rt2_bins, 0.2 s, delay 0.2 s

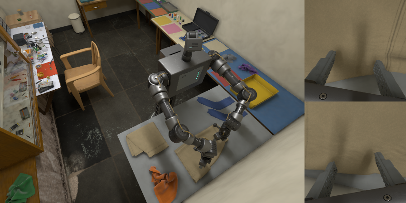R 634 -148 823, 16 0 -99, -49 87 -8, 66. L 557 91 823, 11 -1 -99, 19 98 2, 66. Base. Camera 657 -618 2038, -49 28 -83, 49 87 1

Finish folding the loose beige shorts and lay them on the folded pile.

0 129 130 135 122 127 154 102 124 124 135 132 129 100 101 128 128 128
